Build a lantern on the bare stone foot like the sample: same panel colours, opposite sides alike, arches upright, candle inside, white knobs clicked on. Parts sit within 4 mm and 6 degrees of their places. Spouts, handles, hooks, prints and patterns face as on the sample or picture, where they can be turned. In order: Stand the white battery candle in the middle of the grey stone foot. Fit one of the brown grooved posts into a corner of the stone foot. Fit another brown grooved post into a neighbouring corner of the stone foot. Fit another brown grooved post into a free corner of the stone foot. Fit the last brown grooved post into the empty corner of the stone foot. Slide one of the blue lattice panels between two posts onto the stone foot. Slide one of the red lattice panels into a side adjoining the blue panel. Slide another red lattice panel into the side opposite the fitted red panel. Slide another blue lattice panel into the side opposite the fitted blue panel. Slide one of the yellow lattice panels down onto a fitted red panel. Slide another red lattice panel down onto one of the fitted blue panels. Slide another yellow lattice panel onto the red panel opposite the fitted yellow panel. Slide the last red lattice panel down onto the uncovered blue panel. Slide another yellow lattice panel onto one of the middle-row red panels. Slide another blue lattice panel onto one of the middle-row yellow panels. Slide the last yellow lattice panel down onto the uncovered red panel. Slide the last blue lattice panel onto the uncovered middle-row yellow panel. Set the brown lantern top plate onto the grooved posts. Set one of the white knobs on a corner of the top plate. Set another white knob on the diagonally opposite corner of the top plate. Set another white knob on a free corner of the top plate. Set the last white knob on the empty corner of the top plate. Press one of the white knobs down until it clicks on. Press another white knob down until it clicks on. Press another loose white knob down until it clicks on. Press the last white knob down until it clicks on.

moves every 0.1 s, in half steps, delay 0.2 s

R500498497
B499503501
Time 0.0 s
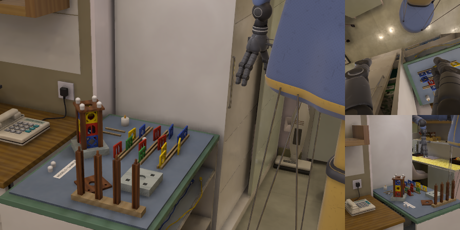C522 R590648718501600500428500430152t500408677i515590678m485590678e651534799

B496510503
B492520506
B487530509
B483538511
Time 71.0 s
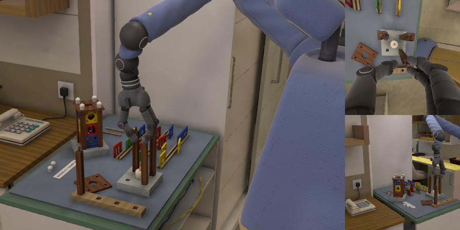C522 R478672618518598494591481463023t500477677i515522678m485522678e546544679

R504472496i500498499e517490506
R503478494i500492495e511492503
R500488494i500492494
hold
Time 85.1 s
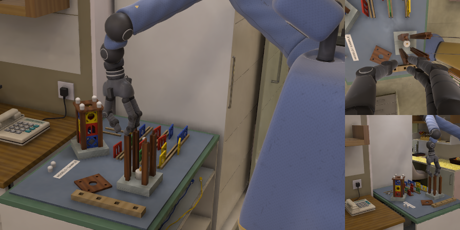C522 R463667624515599494588484456023t500477677i515523678m485522678e544544676

R497526497500496500500
R500534497
R500540497i500503503
R500542497i500504504
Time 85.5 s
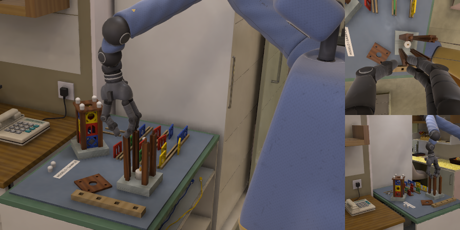C522 R462671624517598493591482463022t500477677i515520675m485522678e541544674

R500538497i500505505
R503536497i500505506
Ri500506508
hold
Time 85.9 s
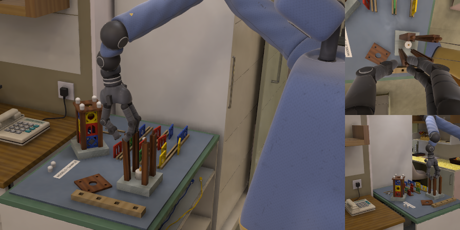C522 R462673624518598494591481463022t500477677i515520673m485522678e539546674

R501532499i500508509
R501524499i500508510
R501514499i500509510
R501500499
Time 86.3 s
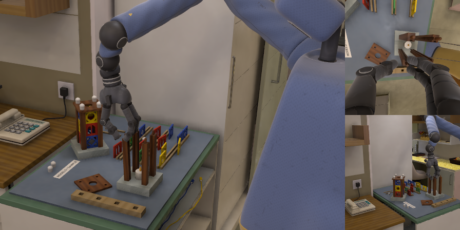C522 R462673624518598494591481463022t500477677i515520674m485522678e538546673

R501486499
R503478497i500501502
R504472496i500497498
R504476496i500494495
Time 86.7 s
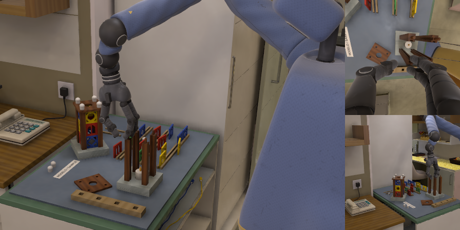C522 R461671625518598493591481463026t500477677i515529684m485522678e539545673

hold
Ri500497497
hold
R500498497
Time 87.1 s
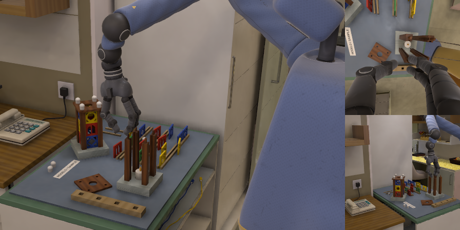C522 R462667625516598493591483463023t500477677i515523679m485522678e542543674

hold
hold
hold
R500486497t500501500i500499500e500490494
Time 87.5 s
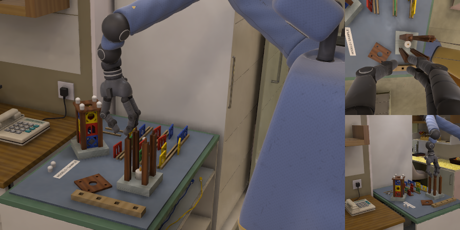C522 R462667625516598493591483463023t500477677i515522678m485522678e542543674

R503474500t500504499i500497499m500498499
R514460515499496501500t500501500i500499500m500500501
R529462533496490504500i500499500m500499500
R548488562496482507500
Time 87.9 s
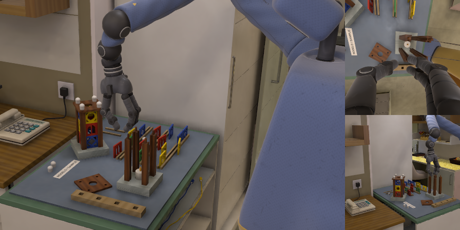C522 R462664625516598493591483463020t500479676i515521678m485521678e543540674

R561522583494478508500e580512565
R565542590493476510500e587524569
R566546591493474510500e590530569
R569548591493474510500e591534565
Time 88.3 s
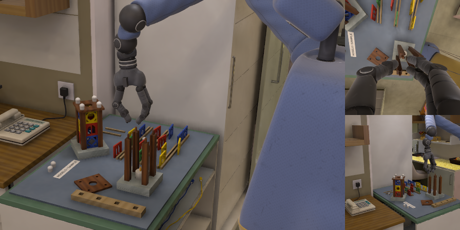C522 R471663637512599491596486475020t500478676i515521678m485521678e557539683

R566546591494474511500e593534561
R568546593495474513500e596536555
R568544590497474511500
R569544591497474511500
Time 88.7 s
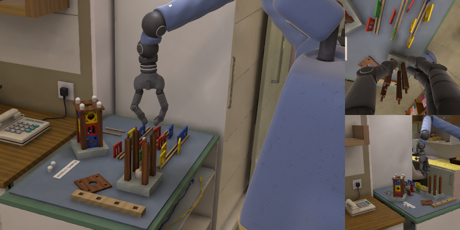C522 R487675660506599487600494497020t500478677i515521678m485521678e578545697

R566546594497474511500e592540540
R568546593497474511500e589538534
R566546591497474511500e588538530
R567544588497476511500
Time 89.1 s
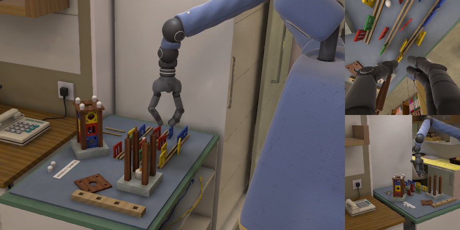C522 R502686681500599484599503517020t500478677i515521678m485521678e599553707

R561544583497478511500e585566530
R550544568498482510500e577588532
R538548552501486507500e557594529
R520540528503492503500e529570519
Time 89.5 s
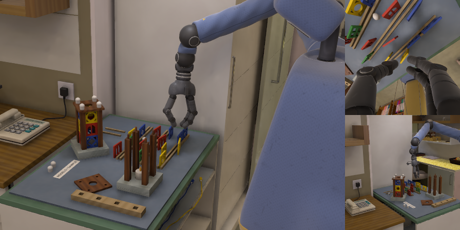C522 R515696699494598480593512533020t500478677i515521678m485521678e618563713

R507530507e511546512
R500514497e504530507
R502504496500500500500e504522504
Re507520504
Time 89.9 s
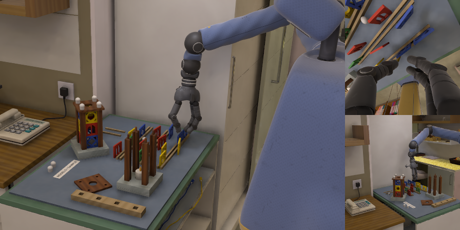C522 R519704705493598480591514538020t500478677i515521678m485521678e626577718

hold
Re500516503
hold
hold
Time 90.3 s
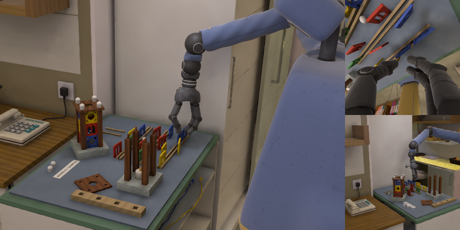C522 R519704705493598479591515538020t500478677i515521678m485521678e627581718

hold
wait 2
Rt500508500i500512500
Ri500516502
Ri500516501
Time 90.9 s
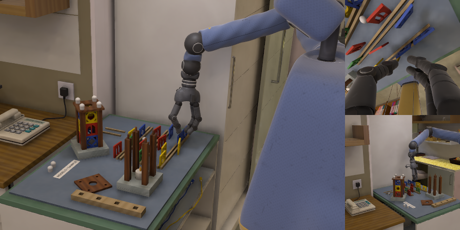C522 R519704705493598479591514538020t500478677i515521678m485521678e627582718

Ri500516501
Ri500515500
Ri500515499
Ri500514498
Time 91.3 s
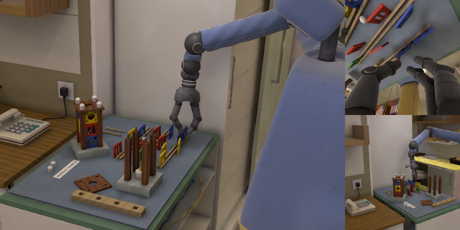C522 R519704705493598479591514538022t500486676i515540680m485521678e627582718

hold
Ri500505499
hold
hold
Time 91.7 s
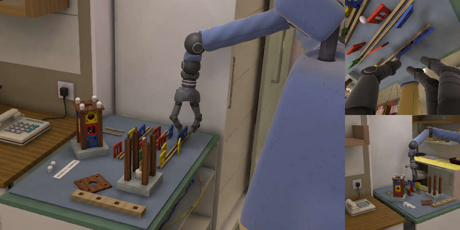C522 R519704705493598479591514538030t500486676i515556678m485521678e627582718

R497498506
R492500518501502501500
R488500531500506500500
R486504538500508500500
R488516528
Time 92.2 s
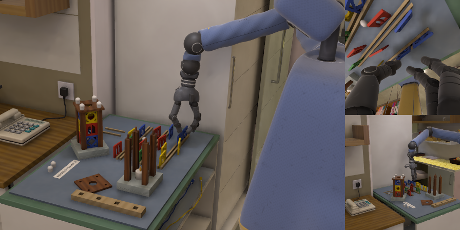C522 R518705707493598480591515538030t500486676i515556678m485521678e627582719

R494526514
R500524503503502500500
R506516497e504524504
R504508496e507526504
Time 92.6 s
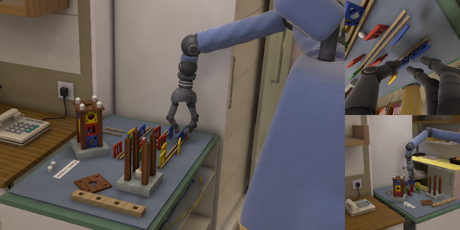C522 R516709713492598479593515534030t500486676i515556678m485521678e624584719

R503502497500500500500e500522503
Re499514501
hold
hold
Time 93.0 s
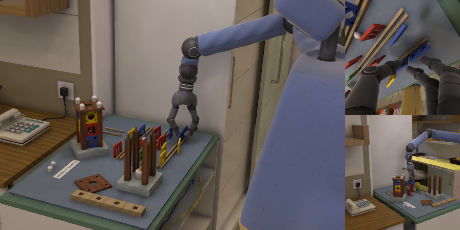C522 R516712713492598480593514534030t500486676i515556678m485521678e625588720

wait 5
Rt500502500m500488499
hold
Rm500489499
Rm500495499
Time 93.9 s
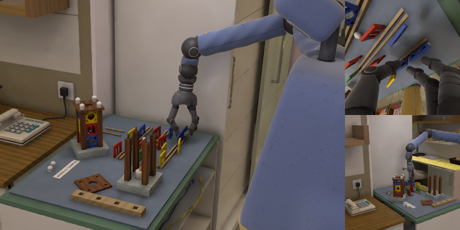C522 R516711713492598480593514534030t500486676i515556678m485521678e625589720

hold
Rm500496499
Rt500501500m500495498
Rt500502500m500494498
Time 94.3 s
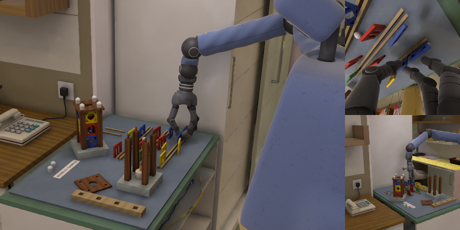C522 R516711713492598480593514534023t500487677i515556678m485510677e625589720

hold
Rt500503499
Rt500504498
hold
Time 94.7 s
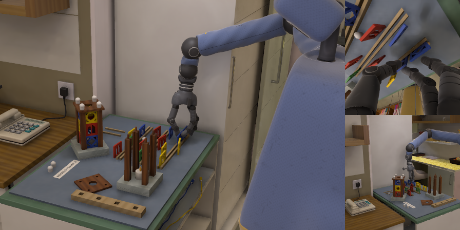C522 R516711713492598480593514534022t500487677i515556678m485508677e625589720

R500494497
R500484497
R500468497
R499446493500496500500
